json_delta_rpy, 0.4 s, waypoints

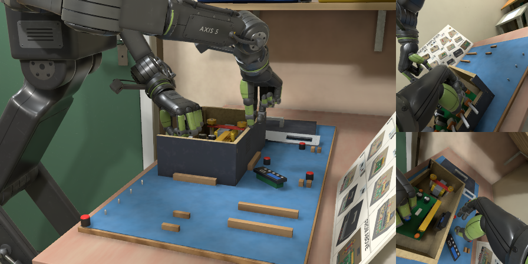R 502 -139 137, 0 0 -100, 26 96 0, 24, tips 15 28 124, 24 66 126, 7 66 125, -10 40 66, -21 39 60. L 346 -162 72, 25 -23 -94, -71 62 -34, 0, tips 21 -44 81, 18 -48 125, 6 -44 75, -10 -40 66, -22 -38 60. Base. Camera 532 -1081 390, -16 94 -29, 99 16 -1

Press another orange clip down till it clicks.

{"right": {"grip": 0.24, "thumb": {"thumb_x": 0.2, "thumb_y": 0.3, "thumb_z": 0.0}, "index": {"index_x": 0.1, "index_y": 0.3, "index_z": 0.6}, "middle": {"middle_x": 0.0, "middle_y": -0.4, "middle_z": 0.3}, "ring": {"ring_x": 0.4, "ring_y": 0.1, "ring_z": -0.4}, "little": {"little_x": 0.2, "little_y": 0.0, "little_z": 0.0}}, "left": {"position": {"x": -1.3, "y": 7.9, "z": -26.0}, "rotation": {"roll": 0.7, "pitch": 0.5, "yaw": 0.2}, "thumb": {"thumb_x": 0.0, "thumb_y": -0.1, "thumb_z": 0.1}, "index": {"index_x": -0.2, "index_y": 0.5, "index_z": -0.6}, "middle": {"middle_x": 0.0, "middle_y": 0.0, "middle_z": -0.1}, "ring": {"ring_x": 0.0, "ring_y": 0.0, "ring_z": -0.1}, "little": {"little_x": 0.0, "little_y": 0.0, "little_z": -0.1}}, "base": {"forward": -0.1, "left": 0.0, "turn_left": 0.0}}
